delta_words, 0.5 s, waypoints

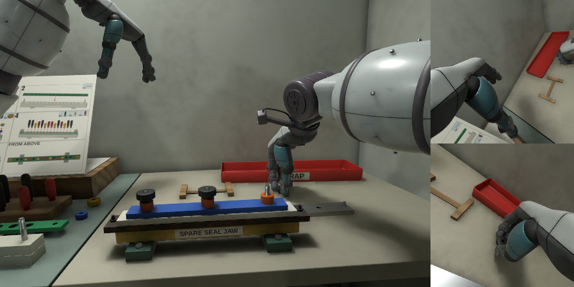R 161 222 613, 1 100 0, -5 0 100, 19, tips 21 37 153, 35 76 155, 9 77 154. L -217 -70 660, 0 100 0, -53 0 -85, 119, tips 21 13 152, 30 -130 154, 6 -130 154. Base. Camera 242, -1 17 98, 100 3 0

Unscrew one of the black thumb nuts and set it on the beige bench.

R down 3 near 1 ccw 1 open 5t500498499i500502500m500503500 L right 0 tipaway 0 B500500500
